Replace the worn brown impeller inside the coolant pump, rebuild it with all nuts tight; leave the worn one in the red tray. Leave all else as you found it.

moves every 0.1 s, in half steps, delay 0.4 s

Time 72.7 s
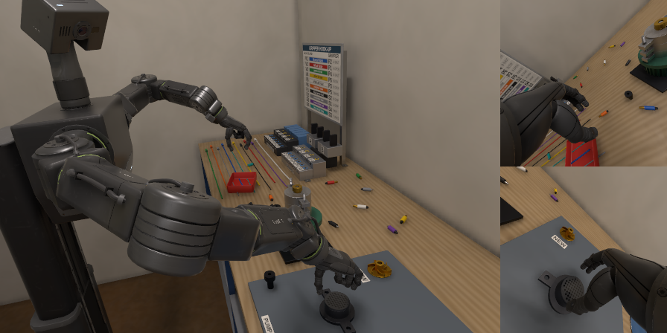C521 R535629395500600500598500518064t512502605i520577606m505578606r492535549l482534544e474550336 L482590525500600500403500477038t512486604i520435606m506435606r491466555l482467550e398538566

R480410604498524502500t500500499i500499499m500498499
R478426614500524502500t500508499i500496499m500494498r500500499l500500499e553450604
R476442625500524500500t500501500i500500499m500499500r499500500l500501500e549430625
R475456629500524500500t500505500i500497500m500498500r500500499e541414645
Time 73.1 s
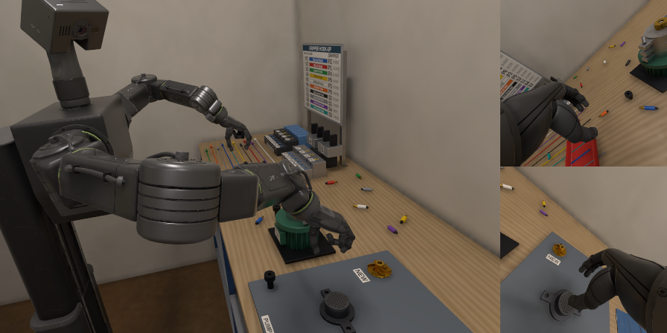C521 R534609405501600500600499505043t513511605i520566606m506567606r492534555l482533550e476542339 L482590525500600500403500477038t512486604i520435606m506435606r491466555l482467550e398538566

R473468632500524500500t500499500i500501500m500502500r500500501e528412662
R473476634500524500500t500499500m500501500e512416673
R473486634500526500500l500499500e500436675
R473492632500524498500e487456674
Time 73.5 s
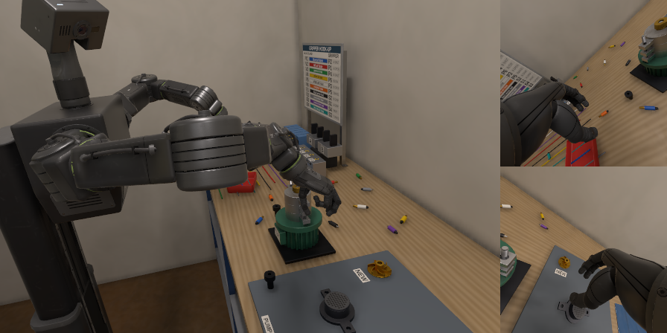C521 R531598424500600500600500491036t513515604i520563605m506563605r491534555l482533550e484534353 L482590525500600500403500477038t512486604i520435606m506435606r491466555l482467550e398538566

R475504623500522498500e485486654
R478516606502520498500e487512629
R484532574502514500500e493528591
R490544541502508500500t500503500i500498500m500497500
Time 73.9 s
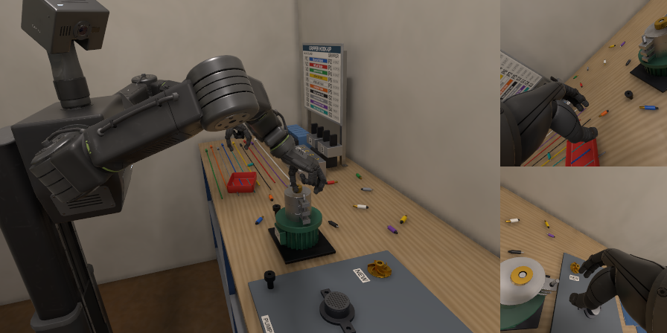C521 R527594449499600500597501475037t513515604i520564605m506564605r492534556l482533550e487519387 L482590526500600500403500477038t512486604i520435606m506435606r491466555l482467550e398538566

R495544517t500508500i500492500m500492500
R496536503t500512500i500489500m500489500
R498520498t500503500i500499500m500499500r500500499
Rt501510497i499498499m499497498r500500498l500501499
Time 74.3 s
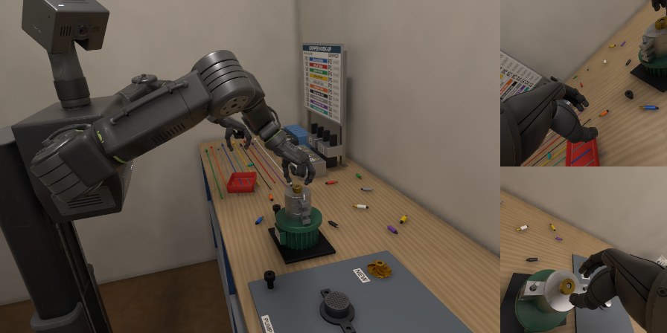C521 R524597463500600500594500467037t513514604i520564605m506564605r492534556l482532550e486520403 L482590526500600500403500477038t512486604i520435606m506435606r491466555l482467550e398538566

Rt502519494i499494498m499492497r500500497l501500498
Rt502524491i499489497m499488495l501500498
Rt502522492r500500498l501500498
Rt502523492i499488497m500488496r500500498l501500498
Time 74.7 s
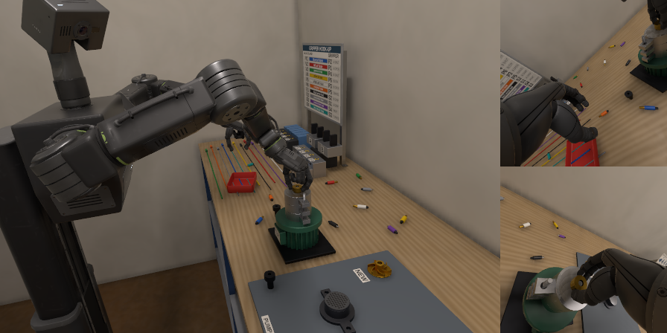C521 R524603465500600500594500466024t513522604i520558605m505558605r492534555l482533550e486524407 L482590526500600500403500477038t512486604i520435606m506435606r491466555l482467550e398538566

R500500498500476500500r500500498
R500500498500432500500t502524491i498489497r500500498l500500498e520516435
R500500498500390500500r500500498l500500498e528526393
R499500496502364500500
R499500496502356500500r500500498l500501498
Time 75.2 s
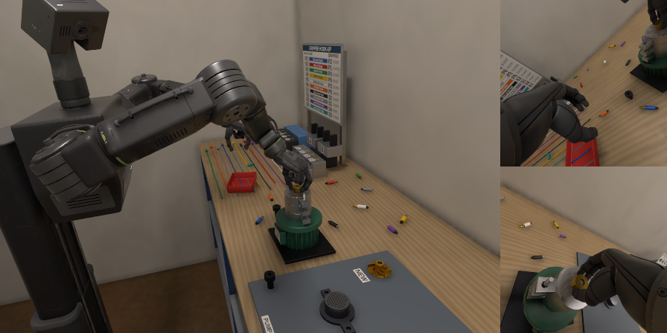C521 R524603465500600500594500466020t513523604i520555605m505556604r492534552l483533547e486524407 L482590526500600500403500477038t512486604i520435606m506435606r491466555l482467550e398538566

R497500496502354500500e506514407
R497500496502360500500
R500500498502372500500
R500500498504382499500r500501499l500501499
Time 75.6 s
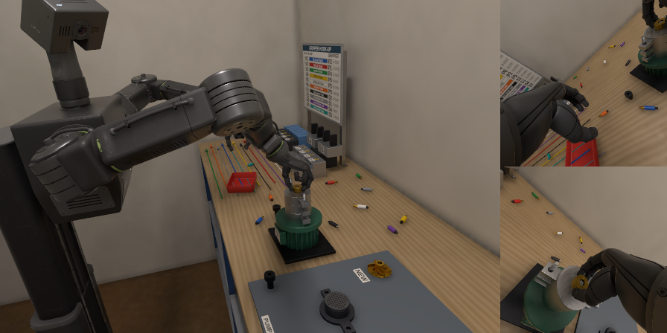C521 R524603465499600499597501524020t513523604i520555605m504555605r492533550l482533545e490526393 L482590525500600500403500477038t512486604i520435606m506435606r491466555l482467550e398538566

R500500498504382499500e513592475
R500500498504376501500
R500500498504366501500
R500500498505358503500t500524491r499501500
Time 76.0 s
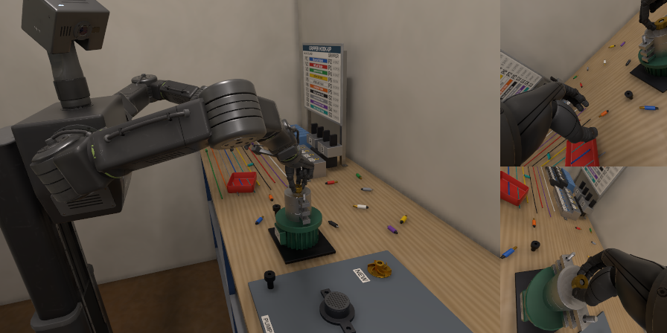C521 R524603464499600498546502589020t513524604i520556605m504556605r492534548l482534543e491531379 L482590526500600500403500477038t512486604i520435606m506435606r491466555l482467550e398538566

R498500498507380503500t500512496i499494498m500494498r500501500
Rt499500500i500499500m500499500r500499500
R496500499502492502500t499499500i500501500m500501500r500499500e500504508
R498500498500560500500t499499500m500502500
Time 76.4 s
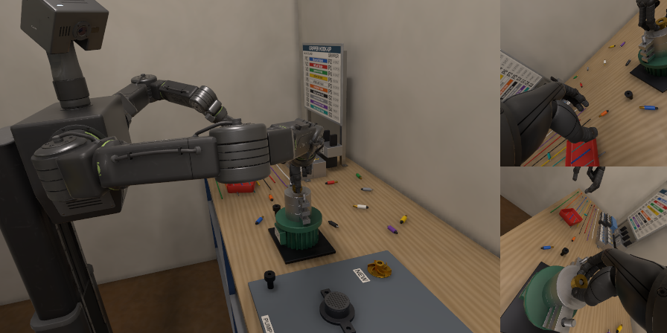C521 R525603464501600498477503597020t514524604i520556605m505556605r492534548l482535543e493547382 L482590526500600500403500477038t512486604i520435606m506435606r491466555l482467550e398538566

R497500496498608500500t499499500i500502500m500503500e498444427
R495498497500634500500t500498500i500502500m500503500
R494496499504634499500t500493500i500507500m500506500r500500502l500500502e486374472
R493496497506622501500t499494500i500506500r500501504l500499503e481370508
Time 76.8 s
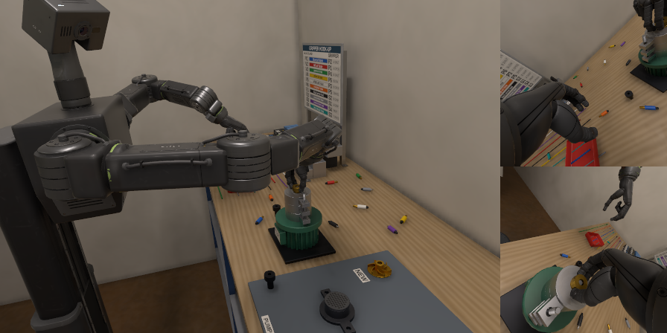C521 R525603465500600500453500588023t514521604i520557605m504556605r492534548l482535543e493551388 L482590526500600500403500477038t512486604i520435606m506435606r491466555l482467550e398538566

R493496497504610501500i500503500m501504500r500500504l500498505e482400524
R495498497502612502500e491452528
R498498498502624500500r500500502l500500502
R502496500501638496500r500500502l501500501
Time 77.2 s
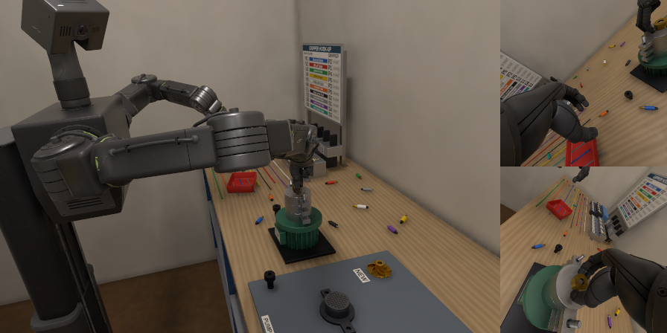C521 R525604465500600498530502595035t514516604i520564605m504563605r492534549l482534545e491533379 L482590525500600500403500477038t512486604i520435606m506435606r491466555l482467550e398538566

R502496500501644494500t500501500r500500503l501500502
R502496502501648496500t500507500i500494500m500494500
R498496500499648496500t500512500i500489500m500489500e489512612
R496498499500618498500t500504500i500496500m500496500e483500601
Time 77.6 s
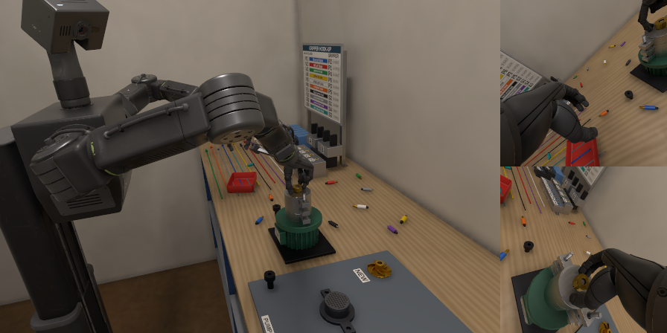C521 R524604464498600499583503556037t513514604i520564605m505564605r492534553l482533548e490527384 L482590526500600500403500477038t512486604i520435606m506435606r491466555l482467550e398538566

Rt501507498i499499499m500499499
R497498496498500498500t503516495i499496498m500497497r500500498l500500498
R499498496498434498500t503524491i498490497m499491496e510502447
R499498494500388500500t502520493i499492498m499492497r500500498
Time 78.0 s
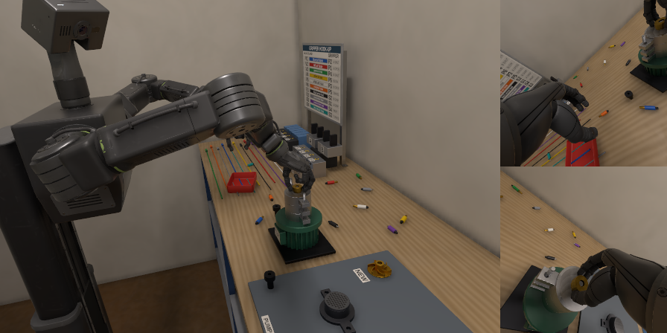C521 R524603465499600501598501480024t511520605i520556605m505556605r492534555l482533550e489528400 L482590526500600500403500477038t512486604i520435606m506435606r491466555l482467550e398538566

R499498494500364500500t501521492i499492497m500492497r500500498l501500498
R499496494500358500500i499492498r500500498
R499498496500356500500t500524491i499489497m500490497r500500498l501500498
R499498496502362500500t500523492r500500498l500500498
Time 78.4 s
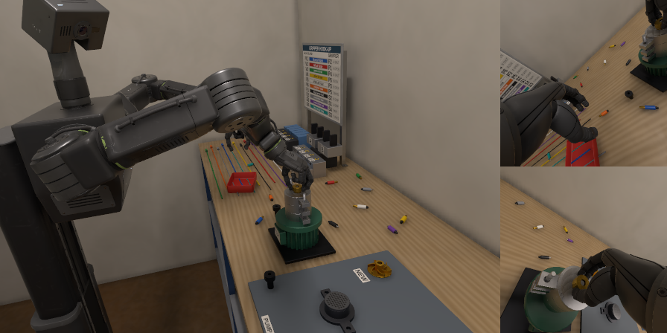C521 R524603465500600500599500490020t514523603i519556604m505557604r492534553l482533548e489527401 L482590526500600500403500477038t512486604i520435606m506435606r491466555l482467550e398538566

R502496498504372499500i499488497m500489497r500500498
R504496497504380499500
R504498497504378499500m500488496r500501498l500501498
R502498498504370501500
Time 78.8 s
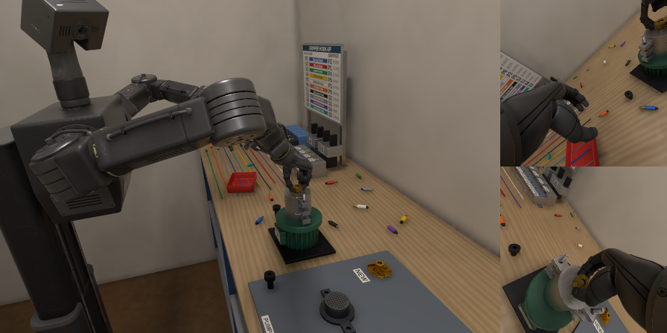C521 R524604465499600498577502563020t514524603i520556604m505557604r492534551l483533546e490529384 L482590525500600500403500477038t512486604i520435606m506435606r491466555l482467550e398538566

R502498498506362501500
R500498498507358503500
R498498498507390503500t499524491m499490496r499501499l500501499
R498498500505432503500
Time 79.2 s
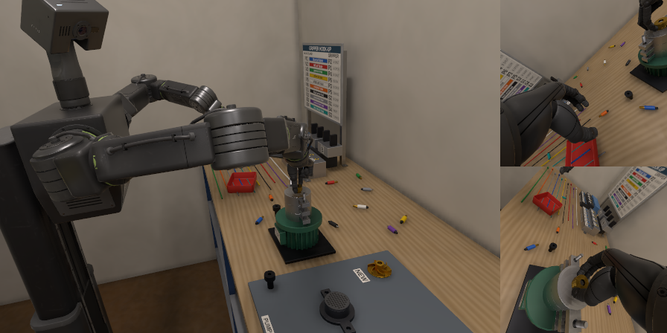C521 R524603465500600497520503598020t514523604i520555605m506556604r492534549l482534544e492538377 L482590526500600500403500477038t512486604i520435606m506435606r491466555l482467550e398538566

hold
R498498498502490502500
Rt497523491r500501499
hold
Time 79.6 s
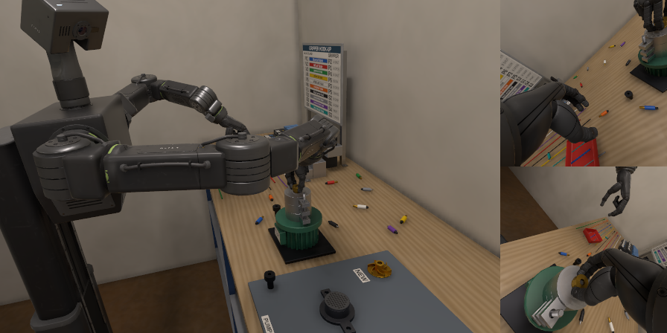C521 R524603464501600499452501587020t515524604i520556605m505556604r492535548l482534543e493552386 L482590526500600500403500477038t512486604i520435606m506435606r491466555l482467550e398538566

R498498500t499514496i499493498m500494498
R498498500500504500500t501502500i500499500m500499500r500499500e500494502
R500498500500522500500t501499500i500501500m500501500e500488482
R500498500500564500500t501499500i500502500
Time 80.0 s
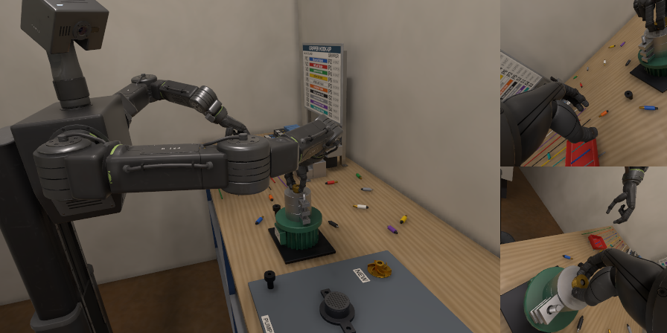C521 R524603464500600500445500584020t514524604i520556605m505556604r491536547l482535543e492553390 L482590525500600500403500477038t512486604i520435606m506435606r491466555l482467550e398538566

R500498498500602500500t500499500i500502500m500502500
R497498496500626500500t500499500i500503500m500503500e497438423
R495496497502630500500t500494500i500506500m500506500r500500502l500499502
R493496497506626499500t499494500r500499503l500498504
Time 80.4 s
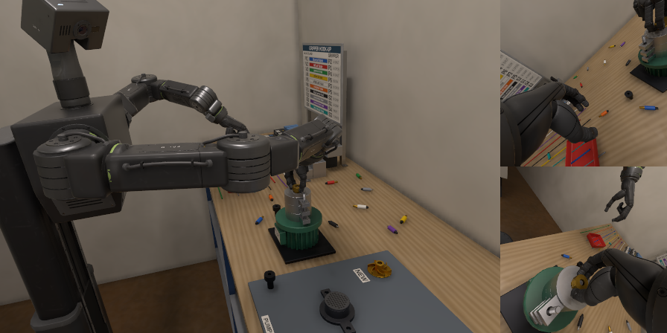C521 R524603465500600499451501587024t514521604i520557605m505558605r491535547l482535542e493552389 L482590526500600500403500477038t512486604i520435606m506435606r491466555l482467550e398538566

R491498498504618499500r500499506l500499503e489410506
R492498500504618499500t499498500l501499505e493452518
R496496501504628499500e499484537
R502494500504638497500r500500502
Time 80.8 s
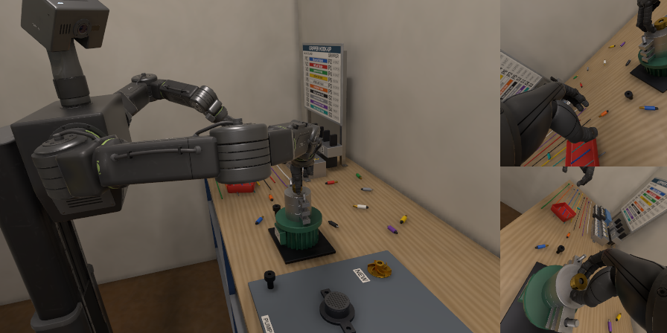C521 R525603464500600497525502597034t514516604i520563605m505563605r492535549l482534544e492539377 L482590525500600500403500477038t512486604i520435606m506435606r491466555l482467550e398537566

R504494499503646495500r500500502e501494586
R502496500501648496500t499506500i500495500m500495500l500500501e495492609
R498496500499648496500t499512500i500489500m500490500e482472634
R496496501497622496500t500509500i500491500e475470623
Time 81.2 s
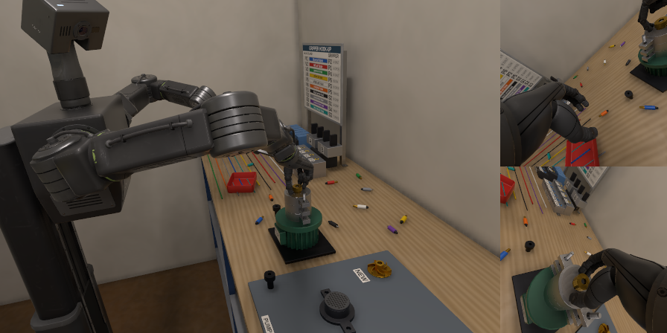C521 R524604464498600499581502558037t513515604i520564605m505564605r492534554l482533549e491533381 L482590526500600500403500477038t512486604i520435606m506435606r491466555l482467550e398538566

Rt501505499i499498500m500499500
R497496496498508498500t502510497i499498499m500499499r500500498l500500498
R499496494498440500500t503516495i498495498m500494497l501500498
R499498494500392500500t503513496i499495498m500494497r500500498e518516405
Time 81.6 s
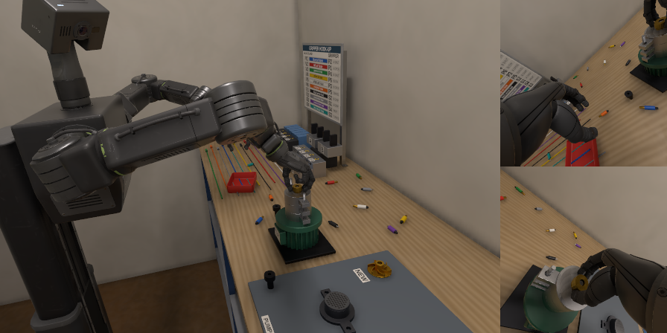C521 R524604465499600501600501490024t512521605i520557605m505557605r492534555l482533550e491531394 L482590526500600500403500477038t512486604i520435606m506435606r491466555l482467550e398538566

R499496494500366500500t502513496i499494498m500494498r500500498l501500498
R499496496500358500500t500514495r500500498
R499496496500358500500t499516495i499492498m500493498r500500498l500500498e503512412
R499496496502362500500r500500498l500500498
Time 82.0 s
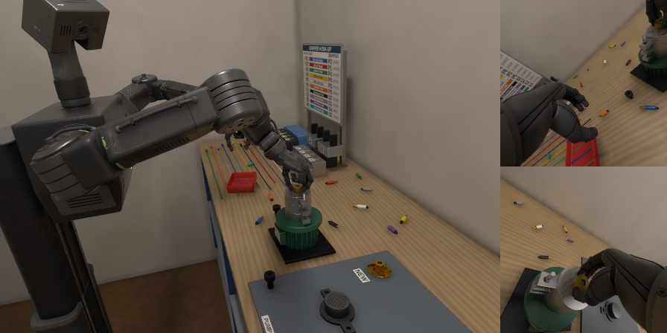C521 R524603465500600500599500488022t513523604i520557605m505557604r492534553l482533548e489527400 L482590526500600500403500477038t512486604i520435606m506435606r491466555l482467550e398538566

R500496498504372499500
R502496498504380499500t499515496m500492497r500500498l500501498
R502496498504380499500e511588486
R502496498504372501500
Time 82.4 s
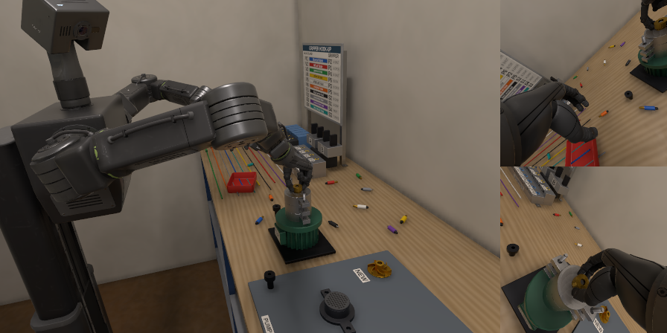C521 R524603464499600498572503569021t514524604i520557605m505557605r492534551l482533546e491530381 L482590526500600500403500477038t512486604i520435606m506435606r491466555l482467550e398538566

R500496498505362503500t498515495r500501498l500501499
R500496498507356503500t498514496i499493498m500493498r500501499e505578587
R498496498507386505500t499506498i500497499m500497499
R496496501507434503500t500499500i499500500m500500499r500499501l500499501
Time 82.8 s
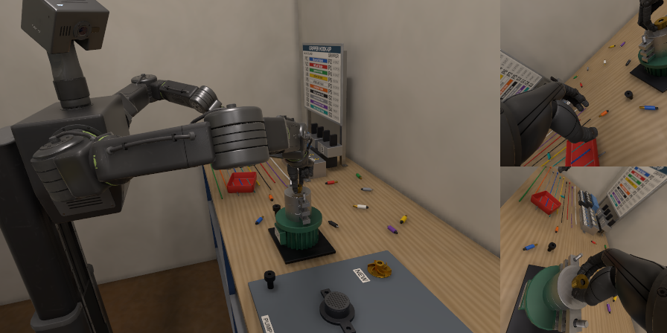C521 R524603464500600497521503598021t513523604i520557605m505557604r492534549l482534544e491537377 L482590526500600500403500477038t512486604i520435606m506435606r491466555l482467550e398538566

R496496499504506501500t500499500i500501500m500501500
R498496498500572500500t499499500i500502500m500502500e501474443
R497498496500616500500t499499500i500502500m500503501
R495498497502636500500t500497500i500504500m500504500e494410438
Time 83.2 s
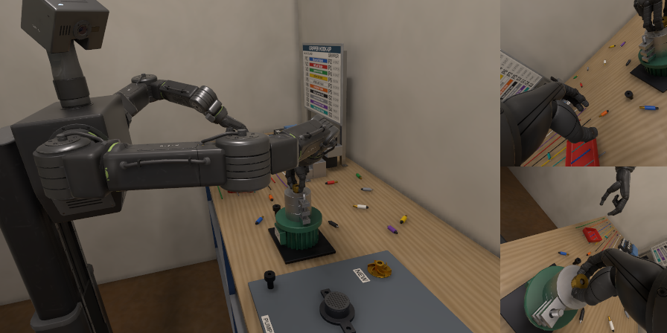C521 R524603465500600499450501586022t514522604i520557605m505557604r492534548l482534543e493551388 L482590526500600500403500477038t512486604i520435606m506435606r491466555l482467550e398538566

R494496499504632499500t500494500i500505500m500505500r500500502l500500502e488380478
R493496497506620501500t499495500i500503500m500504500r500501504l500500503
R493498497504608501500e485408527
R495498497502614502500i500501500r500500503e493462526
